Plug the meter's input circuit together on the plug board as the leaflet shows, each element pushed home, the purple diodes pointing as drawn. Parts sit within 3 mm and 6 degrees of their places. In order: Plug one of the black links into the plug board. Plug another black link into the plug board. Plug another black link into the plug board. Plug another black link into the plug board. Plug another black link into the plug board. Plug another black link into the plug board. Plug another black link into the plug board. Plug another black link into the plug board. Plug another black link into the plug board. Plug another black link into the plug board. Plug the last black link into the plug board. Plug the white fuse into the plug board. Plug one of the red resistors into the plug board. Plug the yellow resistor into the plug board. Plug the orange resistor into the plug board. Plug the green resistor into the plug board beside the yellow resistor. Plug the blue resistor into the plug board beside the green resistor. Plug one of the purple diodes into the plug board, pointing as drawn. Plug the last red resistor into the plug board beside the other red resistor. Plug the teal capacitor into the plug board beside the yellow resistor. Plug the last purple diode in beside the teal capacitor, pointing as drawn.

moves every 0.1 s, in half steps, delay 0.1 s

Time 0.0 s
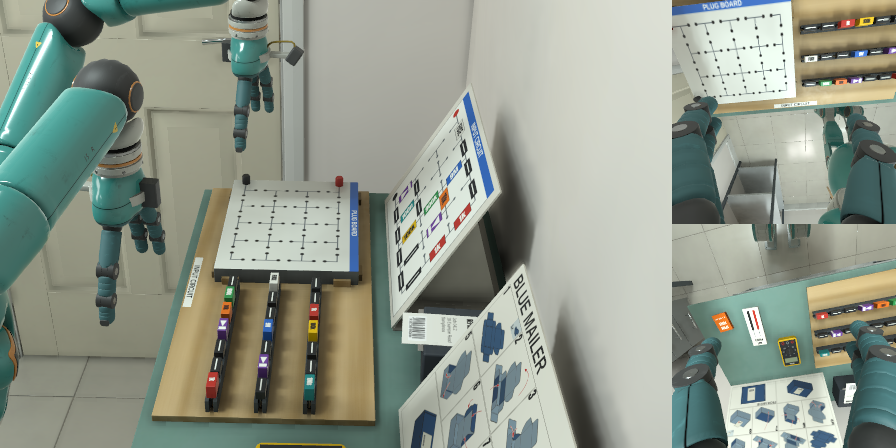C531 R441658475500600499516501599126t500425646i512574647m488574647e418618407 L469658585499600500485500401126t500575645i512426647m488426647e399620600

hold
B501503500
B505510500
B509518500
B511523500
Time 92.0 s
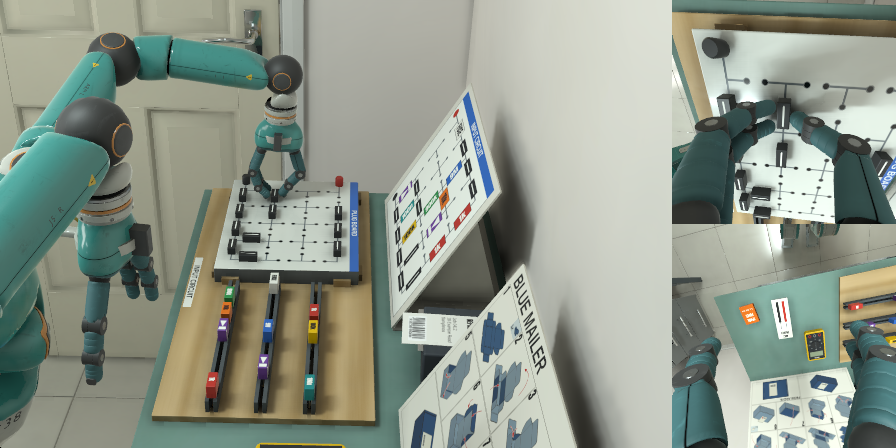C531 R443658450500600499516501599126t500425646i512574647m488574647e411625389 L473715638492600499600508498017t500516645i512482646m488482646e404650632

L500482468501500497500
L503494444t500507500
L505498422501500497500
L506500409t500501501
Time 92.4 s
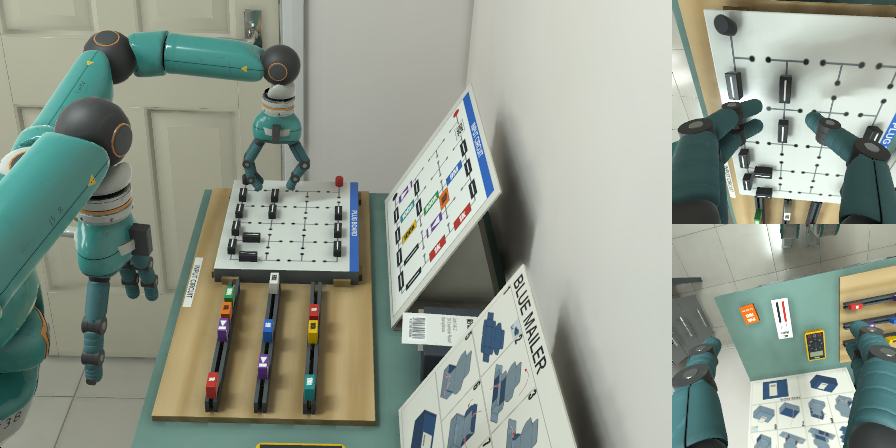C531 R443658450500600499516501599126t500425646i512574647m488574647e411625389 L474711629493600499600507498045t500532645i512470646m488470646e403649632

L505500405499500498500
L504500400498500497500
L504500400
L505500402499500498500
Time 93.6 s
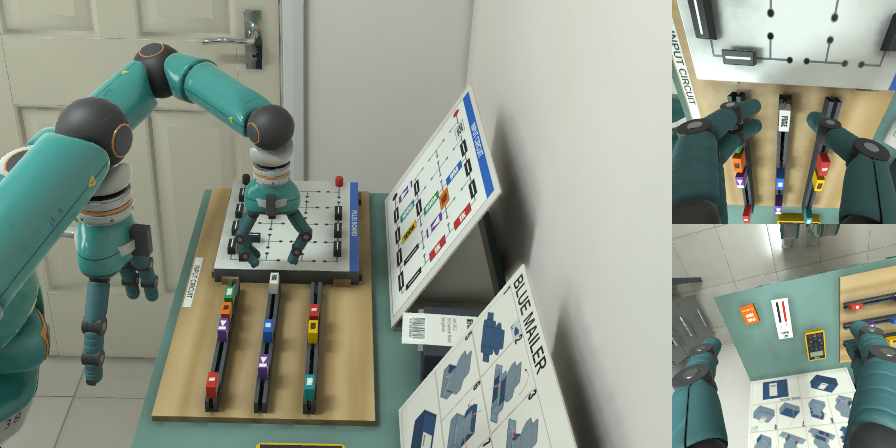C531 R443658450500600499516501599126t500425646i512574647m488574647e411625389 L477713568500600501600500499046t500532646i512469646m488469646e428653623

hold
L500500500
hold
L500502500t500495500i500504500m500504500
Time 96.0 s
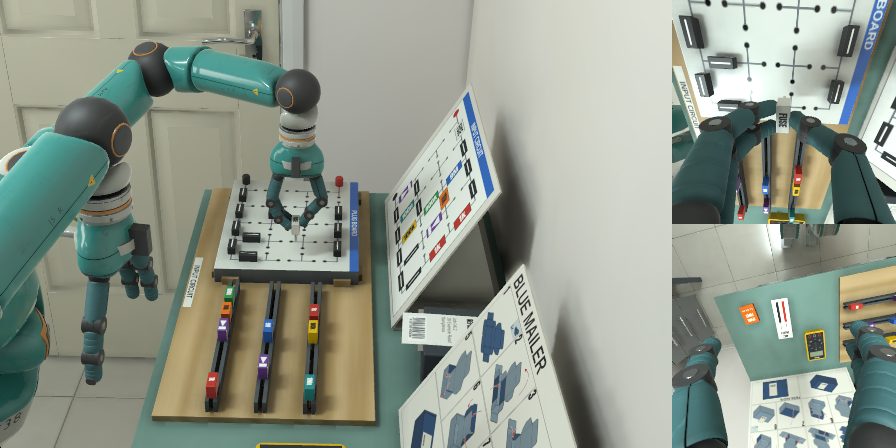C531 R443658450500600499516501599126t500425646i512574647m488574647e411626389 L488705594497600500600503499008t500512645i512486646m488487647e422652626

L536502599501500502500
L537502596501500502500e511500495
L538500598501500502500e518500490
L538500598501500502500
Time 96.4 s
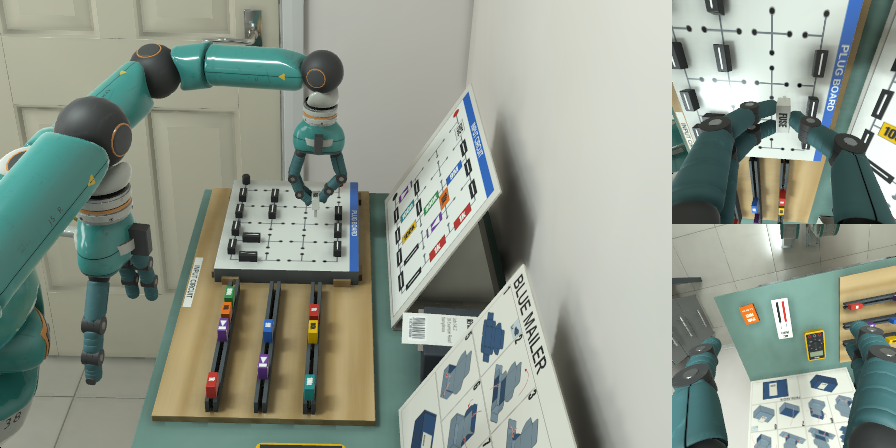C531 R443658450500600499516501599126t500425646i512574647m488574647e411625389 L496705616495600499600505499008t500512645i512486646m488487647e425653625

L536504594
L534504586503500501500
L527506568503500501500
L521508549
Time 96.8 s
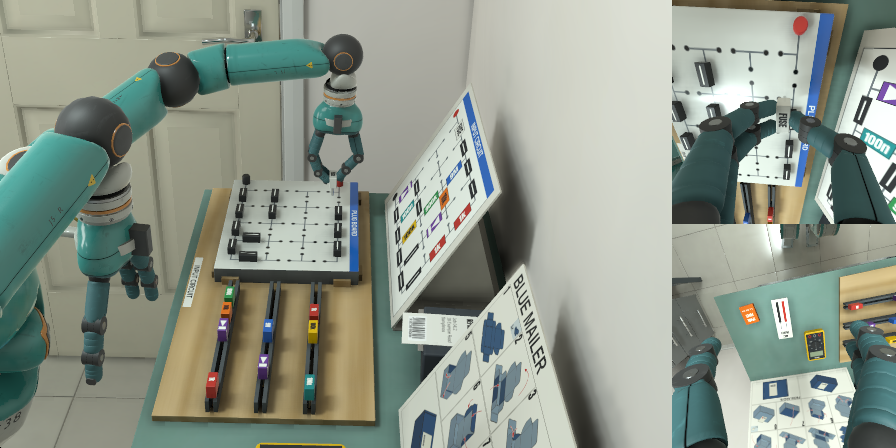C531 R443658450500600499516501599126t500425646i512574647m488574647e411625389 L502706633494600499600506499008t500512645i512486646m488487647e432655622

L511506526
hold
hold
hold
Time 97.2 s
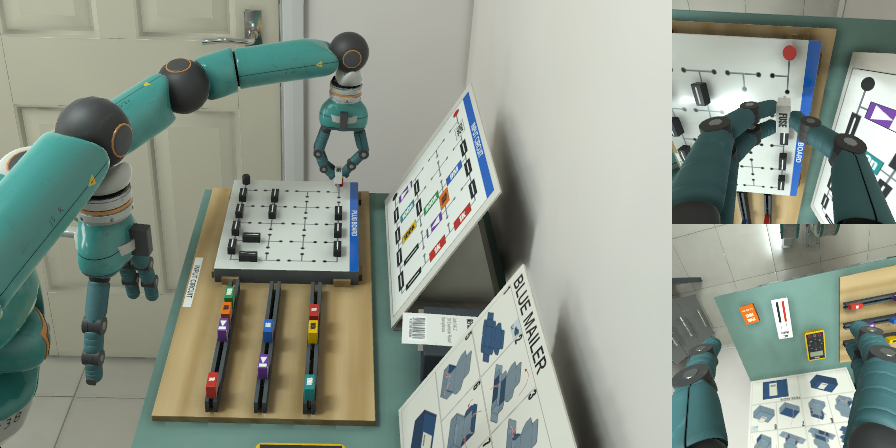C531 R443658450500600499516501599126t500425646i512574647m488574647e411625389 L504707638494600500600506499008t500512645i512486646m488487647e436657619

L502516499499502498500
L503530498498504497500
L502530499
L500526500
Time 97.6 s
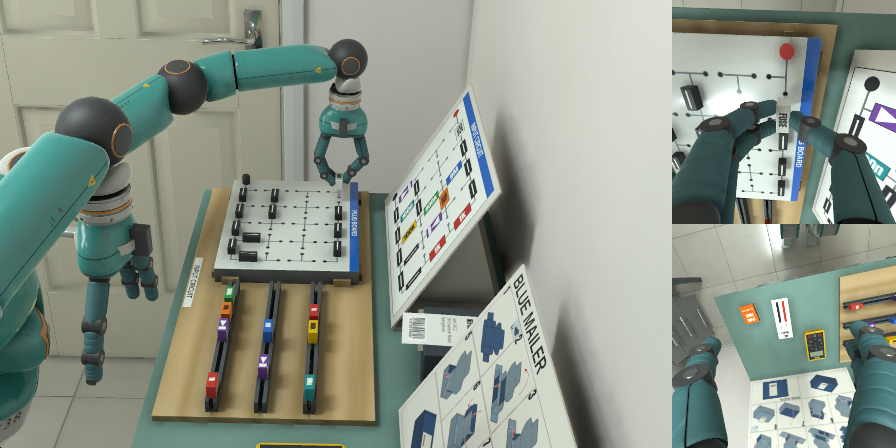C531 R443658450500600499516501599126t500425646i512574647m488574647e411625389 L505711637495600499600505497008t500512645i512486646m488487647e435658620

L500526500
L500528500
L500530500
L500534500i500515494m500516493
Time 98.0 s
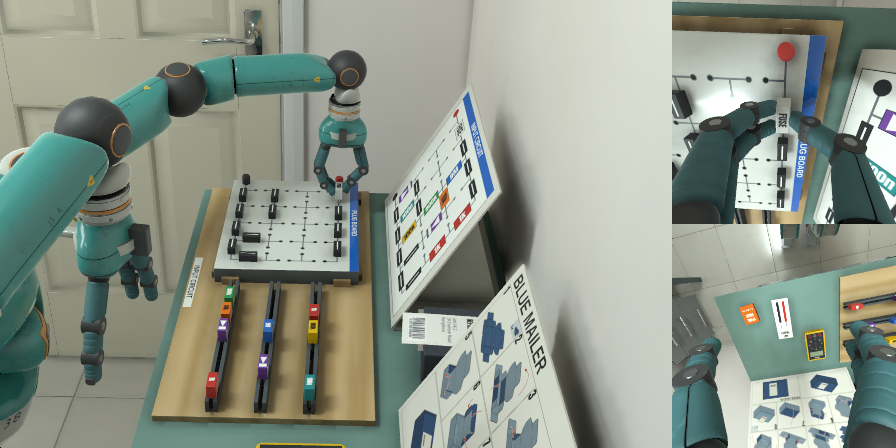C531 R443658450500600499516501599126t500425646i512574647m488574647e411625389 L504716637495600499600505497008t500512645i512486646m488487647e435660621

L500530500
L501528502t500479490i500516494m500517493
L500510500t500478489i500517493m500518493
L500498500t500477488i500518493m500519492
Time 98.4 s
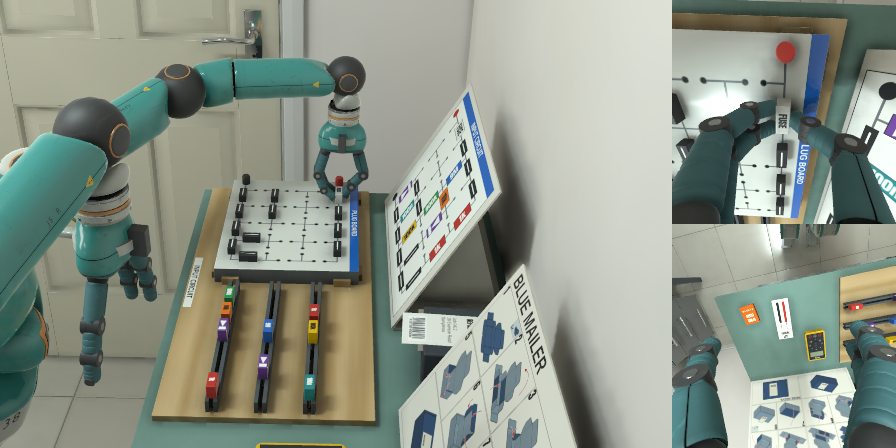C531 R443658450500600499516501599126t500425646i512574647m488574647e411625389 L504718637496600499600504497008t500512645i512487646m488487646e435660621

L500498500
L500498500
Lt500478488
hold
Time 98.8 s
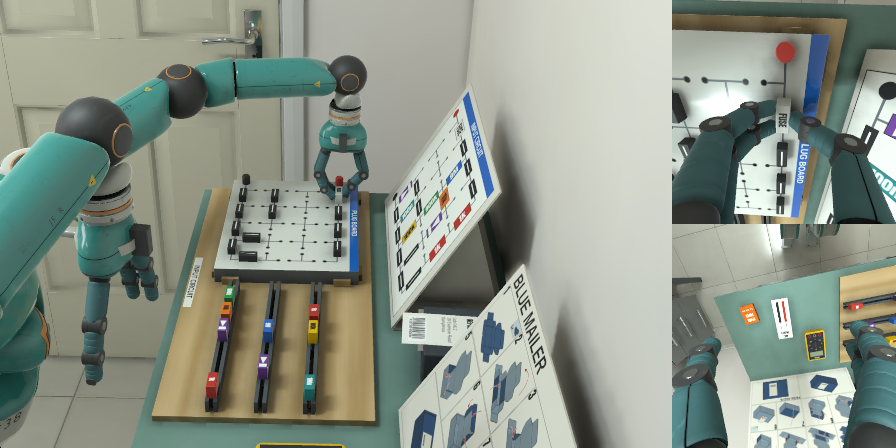C531 R443658450500600499516501599126t500425646i512574647m488574647e411625389 L505718638495600499600505497008t500512645i512486646m488487647e435660621

Lt500483492i500513495m500514495
L500500500t500494498i500505499m500505499
Lt500501500i500499500m500499500
L500500500t500502500i500498500m500498500
L500494500t500503499i500497499m500497499
L500474500t500503500i500496500m500496500
L499456498t500513500i500488500m500489500
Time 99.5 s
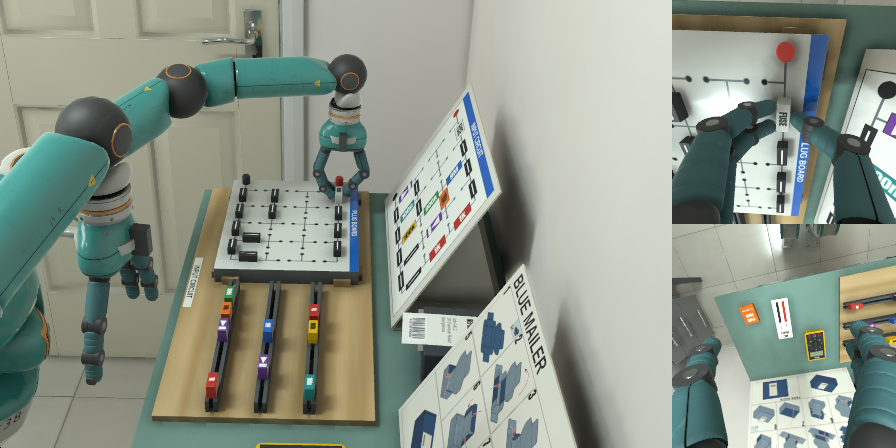C531 R443658450500600499516501599126t500425646i512574647m488574647e411625389 L505715638495600499600505497015t500516645i512483646m488483646e435660620

L497468485t500516500i500486500m500486500
L497490468t500513500i500489500
L494500446m500493500
L491500424
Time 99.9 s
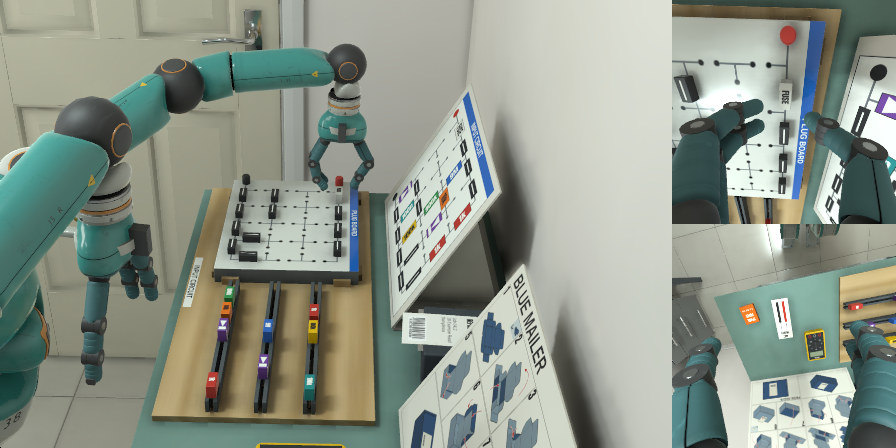C531 R443658450500600499516501599126t500425646i512574647m488574647e411625389 L504711631495600499600505497043t500531645i512470646m488470647e433657622

L489500410499498498500e481484508
L489500403
L489498403499500498500
L491500402
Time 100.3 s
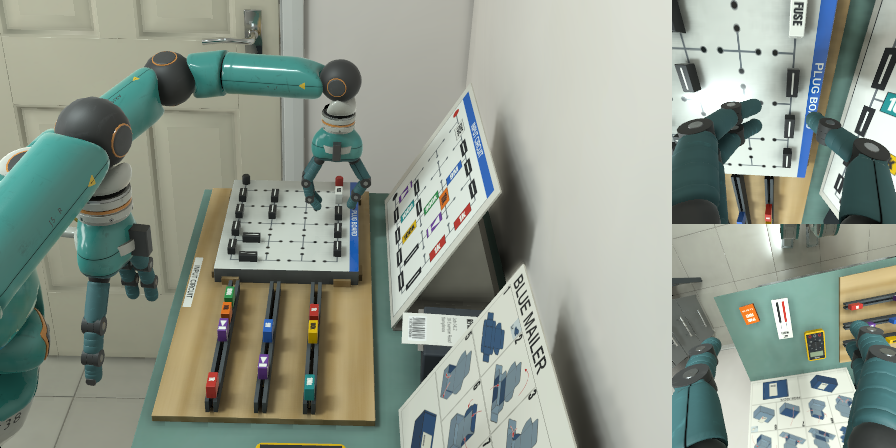C531 R443658450500600499516501599126t500425646i512574647m488574647e411625389 L501711610497600500600503497045t500532645i512470646m488469647e430655623

L491500402499500498500
L488500401
L488500401
L488500401500498500500
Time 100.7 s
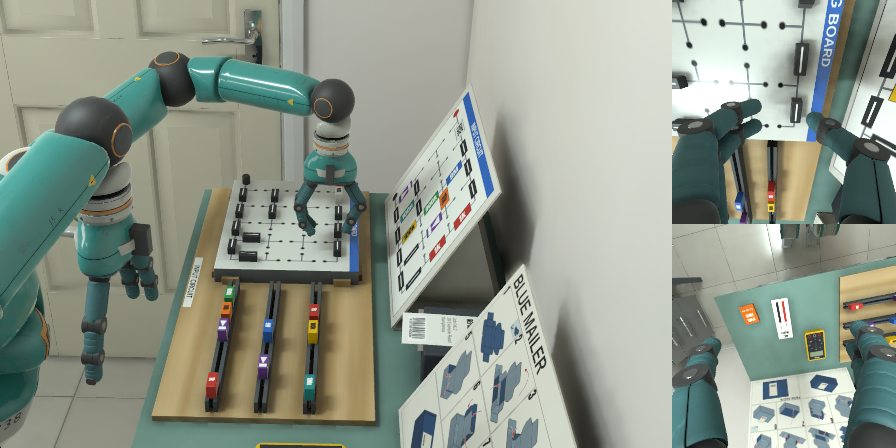C531 R443658450500600499516501599126t500425646i512574647m488574647e411625389 L499711588498600500600502498045t500532645i512470646m488469647e433655620

L489500403
L490500400499500498500e534496472
L490500400e536496468
L489500403e538498464
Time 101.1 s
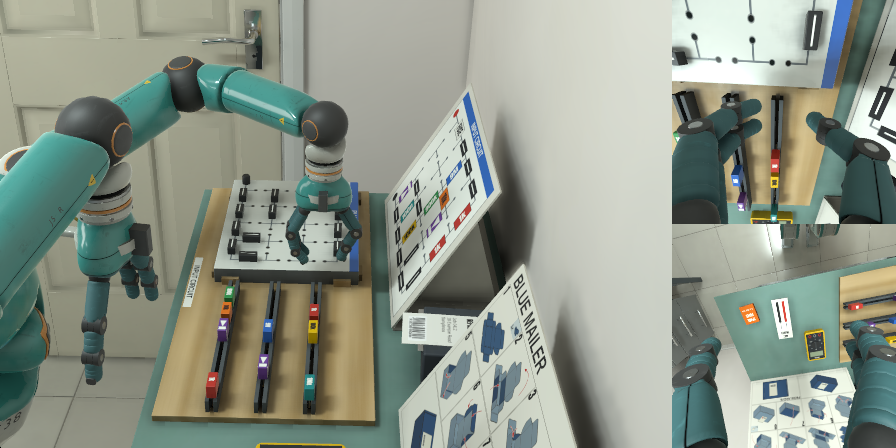C531 R443658450500600499516501599126t500425646i512574647m488574647e411625389 L497711569499600500600501498045t500532645i512470646m488469647e438655616

L490504407
L492508414499498498500
L493512430
L493514451
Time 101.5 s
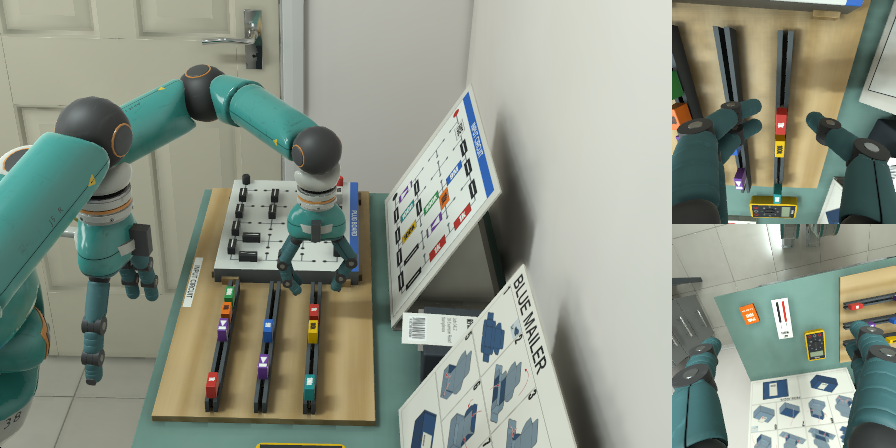C531 R443658450500600499516501599126t500425646i512574647m488574647e411625389 L495713547500600500600500499045t500532645i512470646m488469647e449656606

L497510475
hold
L500502500
hold
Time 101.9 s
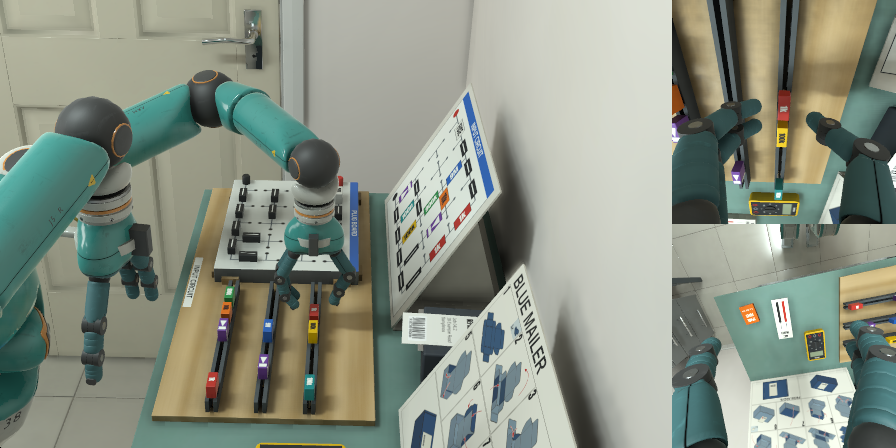C531 R443658450500600499516501599126t500425646i512574647m488574647e411625389 L495714544500600500600500499045t500532645i512470646m488469647e450656604

L500502500t500496500i500504500m500504500
L501514502t500489500i500512500m500512500
L501528502t500489500m500512500
L500528500t500489500i500512500m500512500
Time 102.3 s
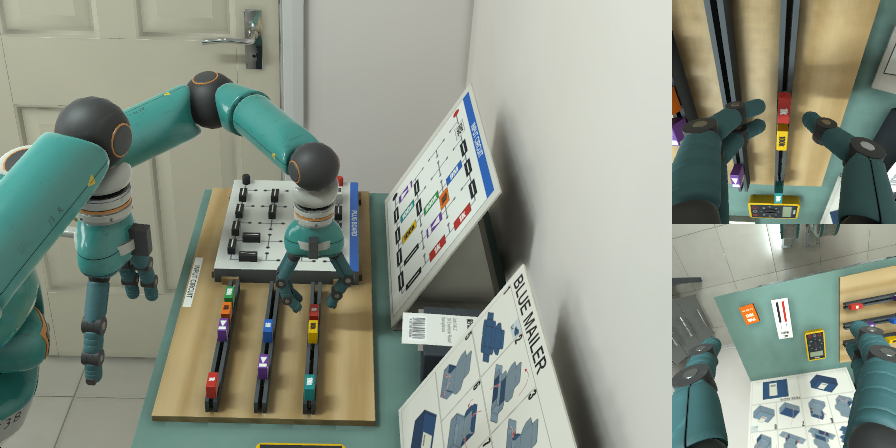C531 R443658450500600499516501599126t500425646i512574647m488574647e411625389 L495717544500600500600500499028t500523645i512478647m488478647e450658605

L500520500t500489500i500511500m500512500
L500510500t500492498i500506498m500507498
Lt500498500i500502500m500503500
Lt500495498i500504498m500505498
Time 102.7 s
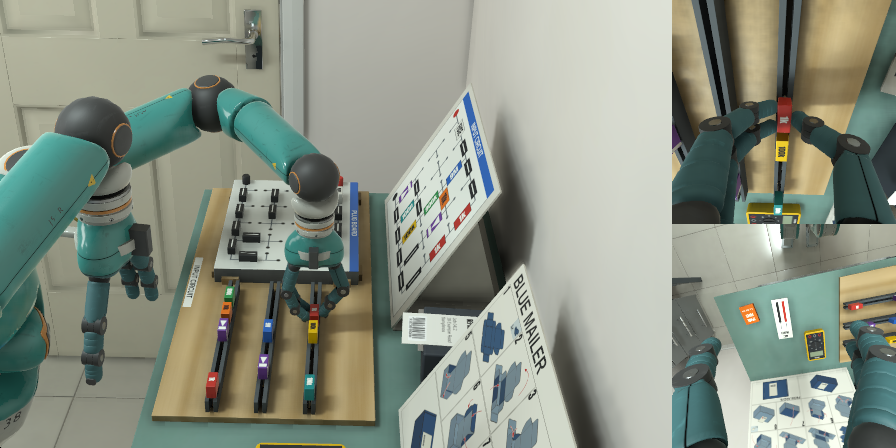C531 R443658450500600499516501599126t500425646i512574647m488574647e411625389 L495720544500600500600500499012t500515645i512486646m488486646e451659605

L500498500t500484493i500513495m500514495
L500486500t500473485i500522490m500522489
L500472500502498499500t500470482i500524488m500525487
L500454500500488500500t500472483i500523489m500524488
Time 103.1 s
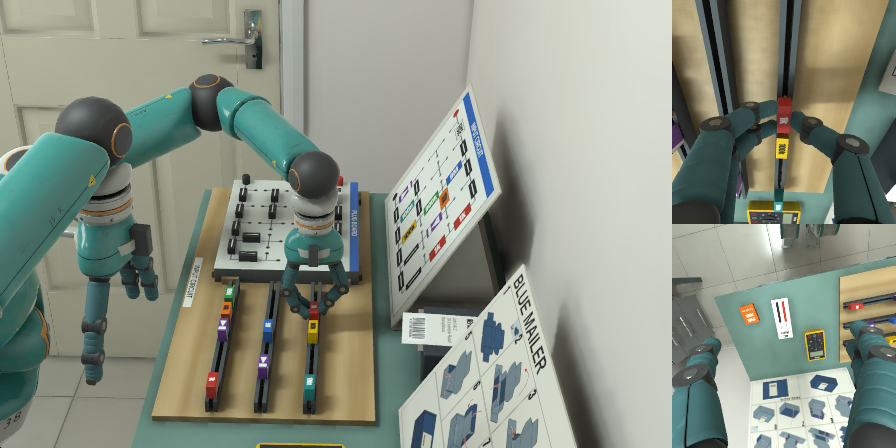C531 R443658450500600499516501599126t500425646i512574647m488574647e411625389 L495718544500600500600500499008t500513644i512488646m488488646e451658605

L501440502500478500500t500473484
L500444507501472502500e493470497
L499458513499468503500e493476500
L500478522498464501500
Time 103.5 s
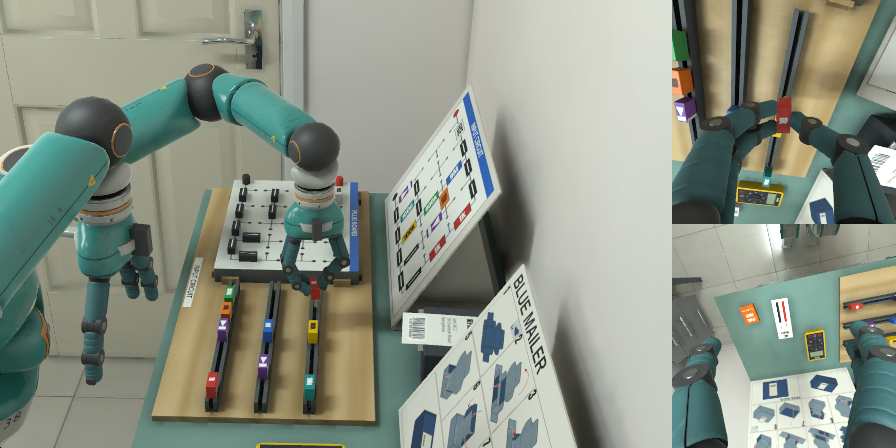C531 R443658450500600499516501599126t500425646i512574647m488574647e411625389 L495706545499600500599501517007t500512644i512488646m488488646e450653604

L500494529499464503500
L501500533499464503500
L502502538501464502500
L502500538500464500500
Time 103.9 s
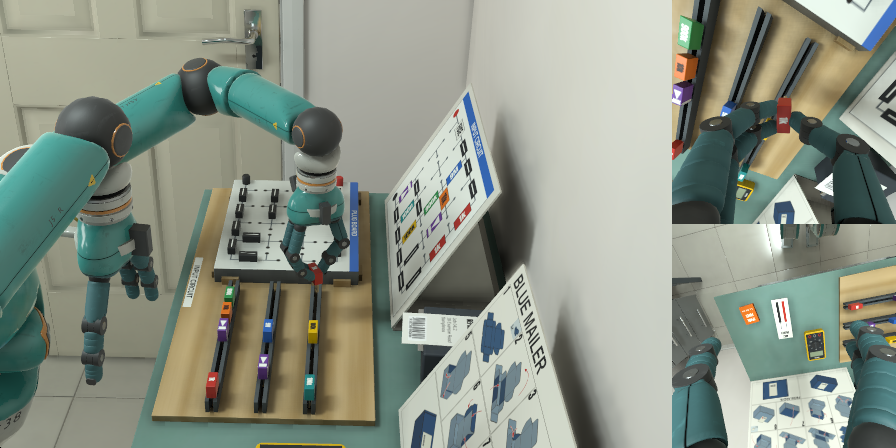C531 R443658450500600499516501599126t500425646i512574647m488574647e411625389 L495705552498600499590502543007t500512644i512488646m488488646e447652607

L502500538498466501500
L502500538498466501500
L502500538498464501500
L500500536498464501500
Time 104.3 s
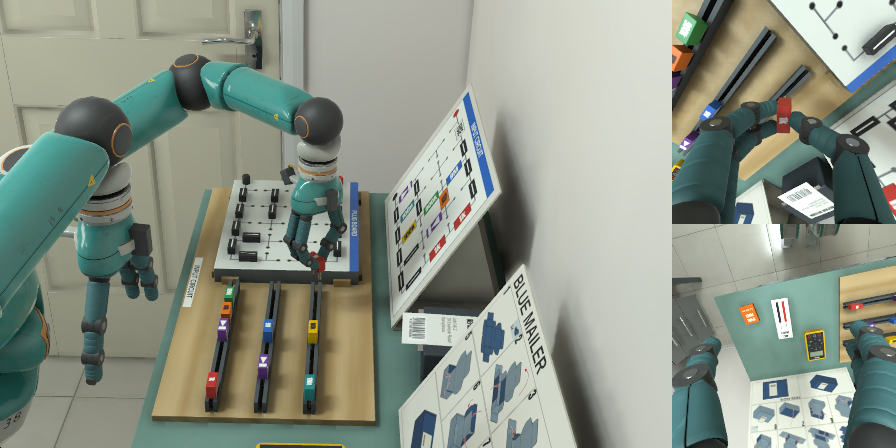C531 R443658450500600499516501599126t500425646i512574647m488574647e411625389 L495705561498600498573503568007t500512644i512488646m488488646e441652613

L502500538499464503500
L502500538501464502500
L502500538500466500500
L502500538498466501500
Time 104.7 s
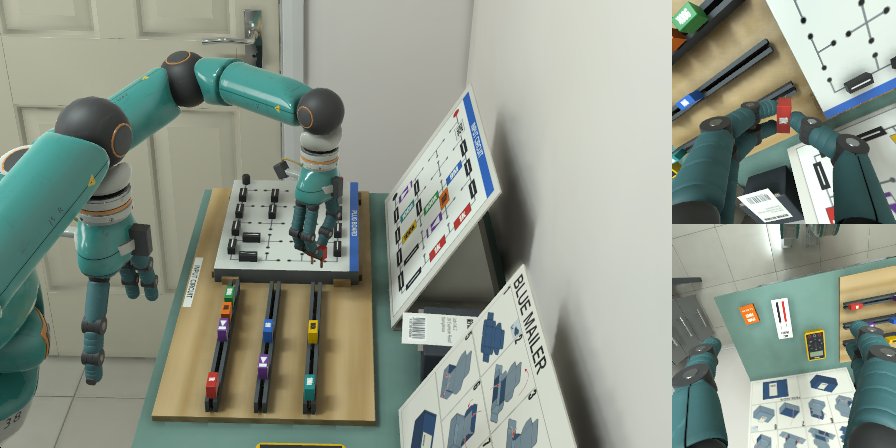C531 R443658450500600499516501599126t500425646i512574647m488574647e411625389 L495705569498600497552504586007t500512644i512488646m488488646e437652616

L500500536498464501500
L502500538500464500500
L502500538500466500500
L500502536497464499500
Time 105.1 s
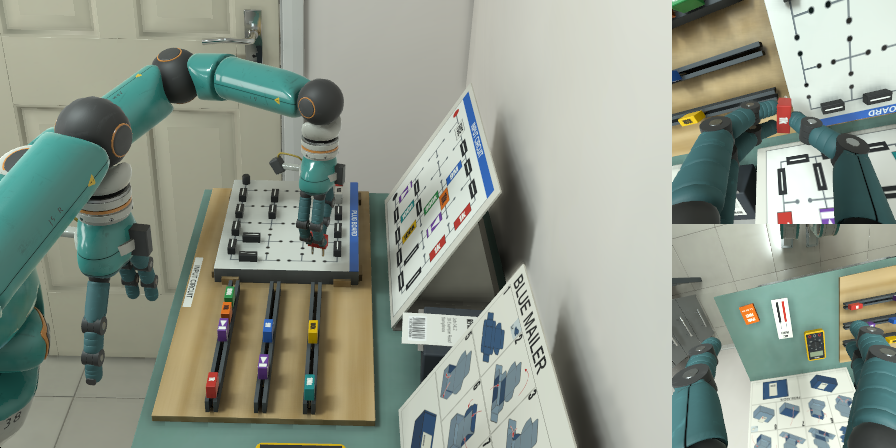C531 R443658450500600499516501599126t500425646i512574647m488574647e411625389 L496705577498600496530505595007t500512644i512488646m488488646e434652619

L501504533497464499500
L501506526498470501500
L500508517500476500500
L501506509500486500500
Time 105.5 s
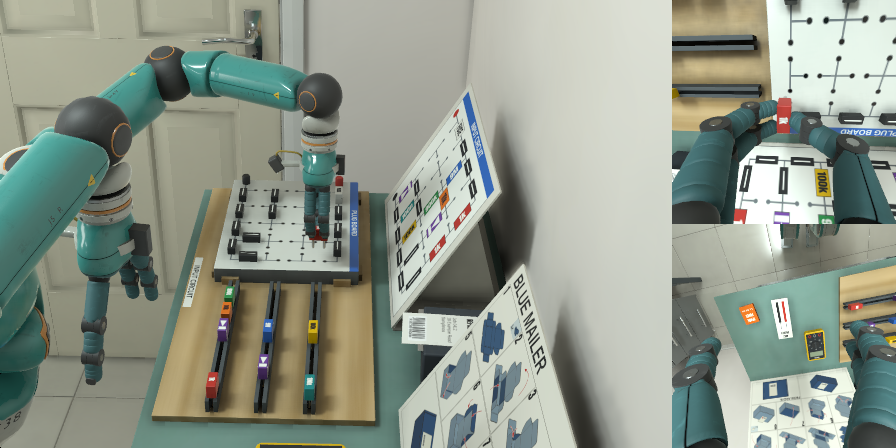C531 R443658450500600499516501599126t500425646i512574647m488574647e411625389 L496706583499600494505506600007t500512644i512488646m488488646e430652622

hold
L500500500
hold
L500502500
L502518499503502501500
L502534499504504499500
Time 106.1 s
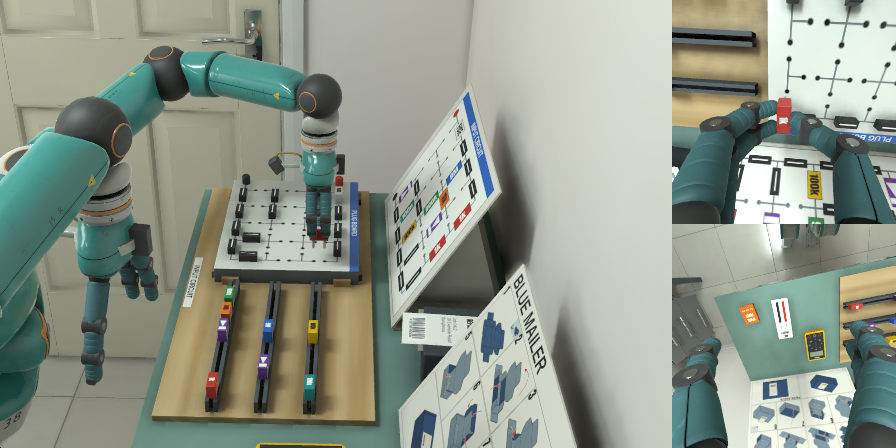C531 R443658450500600499516501599126t500425646i512574647m488574647e411625389 L496707584500600494502506600007t500512644i512488646m488488646e430653622

L500534500
L500526500
L500526500e502500499
L500528500e502500499
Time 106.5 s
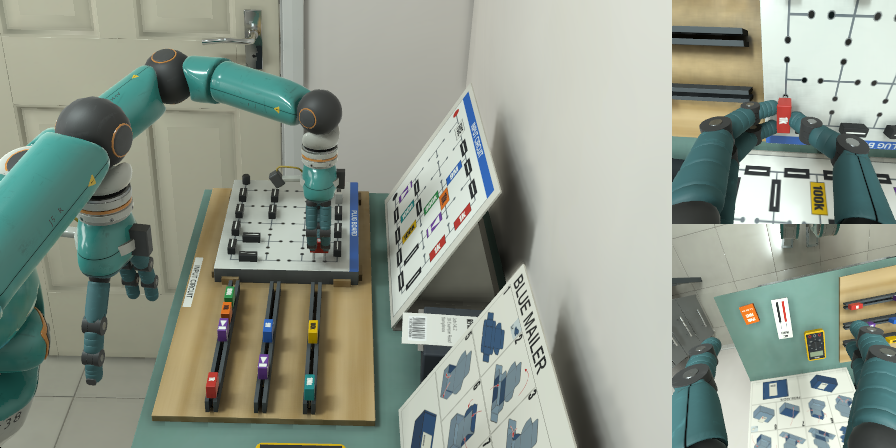C531 R443658450500600499516501599126t500425646i512574647m488574647e411625389 L496714584500600496503504600007t500512644i512488646m488488646e430654622

L500530500e502500499
L501534502e503508501
L498532501e503508501
L498532501t500472484i500524489
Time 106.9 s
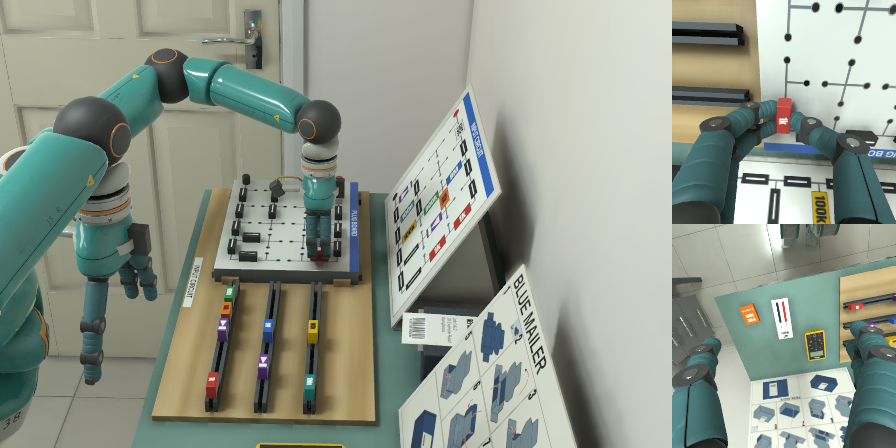C531 R443658450500600499516501599126t500425646i512574647m488574647e411625389 L496718584501600496503504600007t500512643i512488645m488488646e430654622

L500512500
L500500500t500471482i500525488m500525487
L500498500
hold
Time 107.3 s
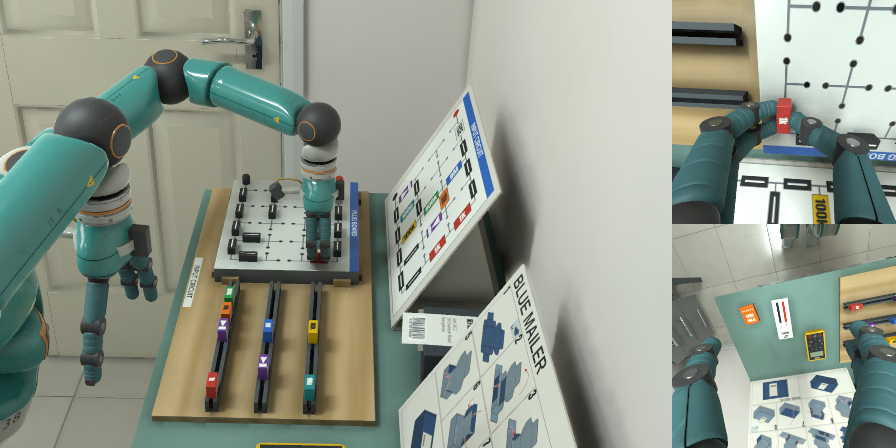C531 R443658450500600499516501599126t500425646i512574647m488574647e411625389 L496718584500600496503504600007t500512643i512488646m488488646e430654622

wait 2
L500500500t500477488i500519491m500519491
L500502500t500492497i500507498m500507498
L500500500t500501500i500499500m500499500
L500494500t500502500i500498500m500498500
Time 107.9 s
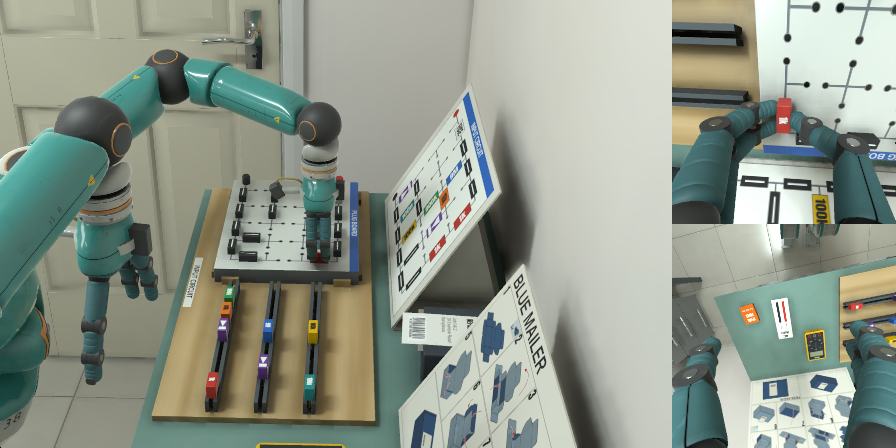C531 R443658450500600499516501599126t500425646i512574647m488574647e411625389 L496718584500600496503504600010t500514644i512487646m488487646e430654622

L500474500t500503500i500497500m500497500
L500456500500502500500t500503500i500496500m500497500
L499466496500512500500t500513501i500488500m500487500
L500488486501520502500t500515501i500486500m500485500
